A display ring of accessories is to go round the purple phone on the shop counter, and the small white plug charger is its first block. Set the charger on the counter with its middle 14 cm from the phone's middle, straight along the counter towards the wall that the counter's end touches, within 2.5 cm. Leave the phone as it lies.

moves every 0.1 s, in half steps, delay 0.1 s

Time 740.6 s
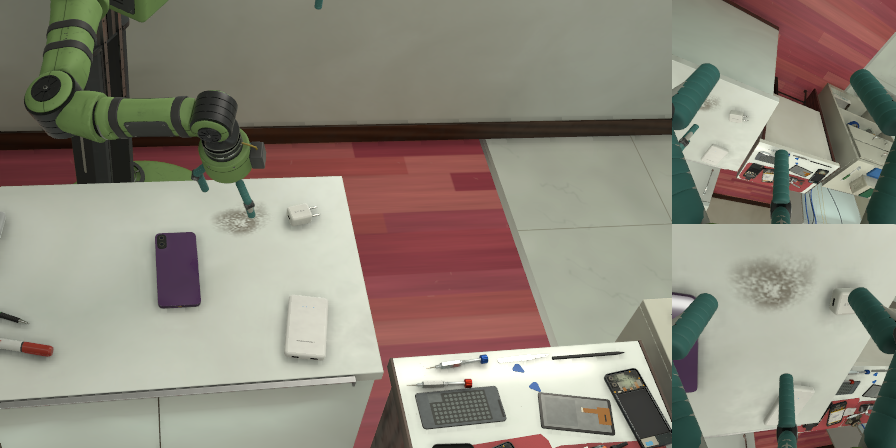C550 R500807520518596520550473582102e423772527 L519758601500600500544500590102e528719668

R593530525482484516500e617500518
R585518525480486514500
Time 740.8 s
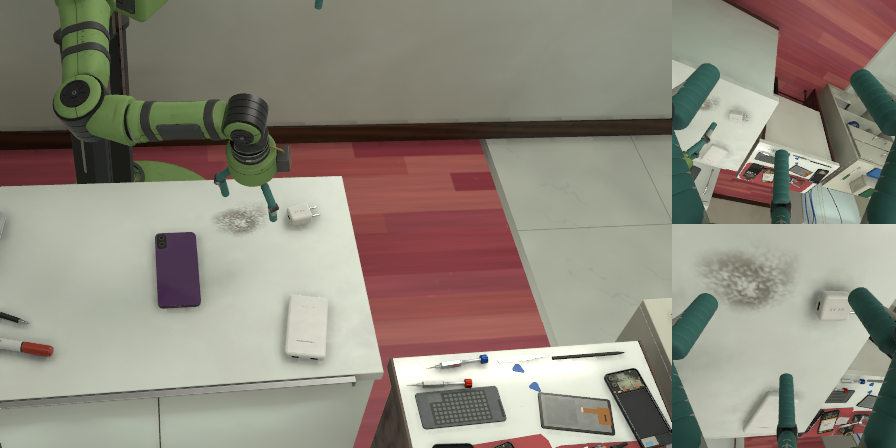C550 R509811522512598517548479585102e434774528 L519758601500600500544500590102e528719668

R575510524480486514500
R564502521480488511500
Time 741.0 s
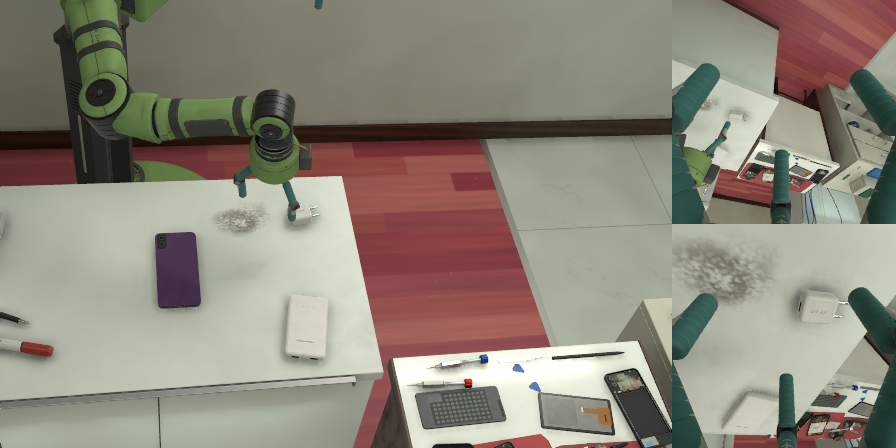C550 R516812524507599512545486588102e444773530 L519758602500600500544500590102e528719668

R552498518482490510500
R540496514484492507500
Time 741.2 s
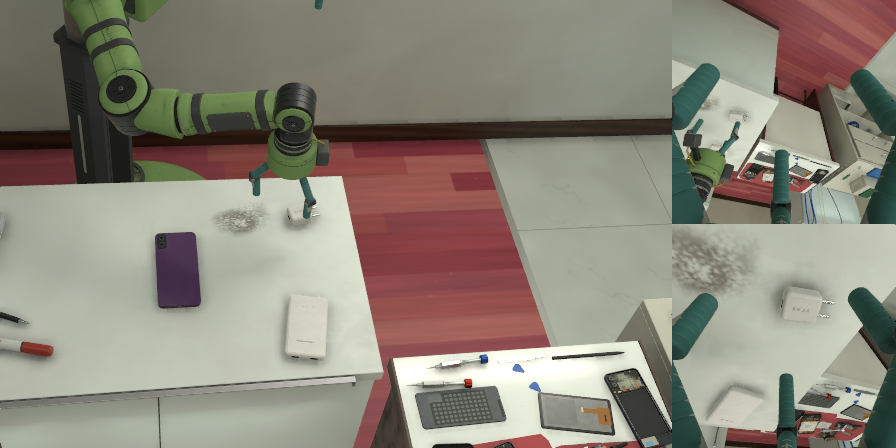C550 R522812526503600506542493591102e451772533 L519758602500600500544500590102e528719668

R527496510489494506500
R517496506
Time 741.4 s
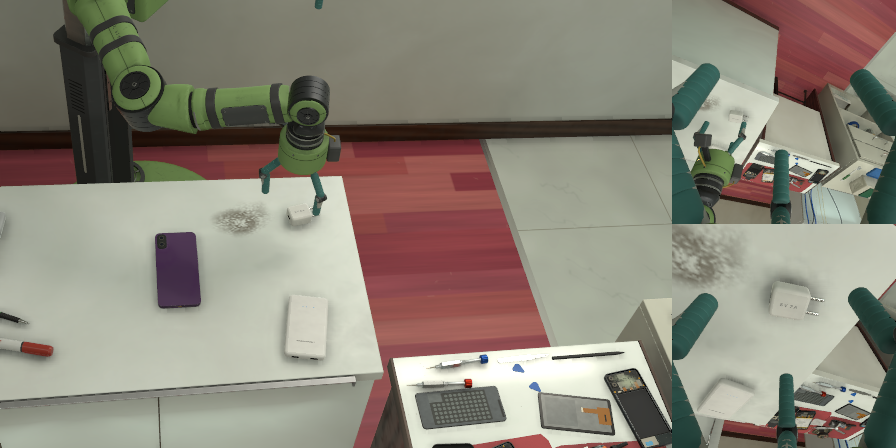C550 R525812527501600502540498592102e456771535 L519758602500600500544500590102e528719668

hold
hold
